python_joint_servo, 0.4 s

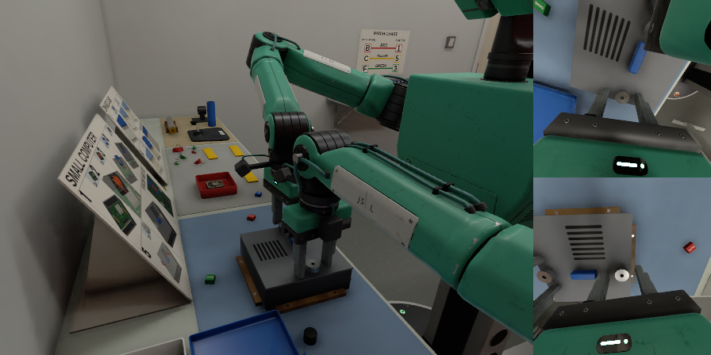R joints 113 27 -114 113 -76 70 72, 496 -73 66, 0 0 -100, 14 -99 0, 49. L joints 86 29 -84 112 88 -95 1, 498 64 65, 0 0 -100, -99 -14 0, 49. Torso joints 506. Base. Camera 735 456 430, -32 -86 -40, -94 34 1
right.servo_j([1.966, 0.470, -1.995, 1.979, -1.327, 1.220, 1.252])
right.gripper.move(0.049)
left.servo_j([1.506, 0.505, -1.465, 1.961, 1.541, -1.664, 0.025])
left.gripper.move(0.049)
torso.move(0.506)
base.move(0.000, 0.000, 0.000)

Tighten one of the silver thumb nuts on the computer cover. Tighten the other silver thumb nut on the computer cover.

right.servo_j([1.914, 0.491, -1.932, 1.979, -1.360, 1.271, 0.520])
right.gripper.move(0.009)
left.servo_j([1.505, 0.506, -1.462, 1.965, 1.537, -1.665, 0.779])
left.gripper.move(0.009)
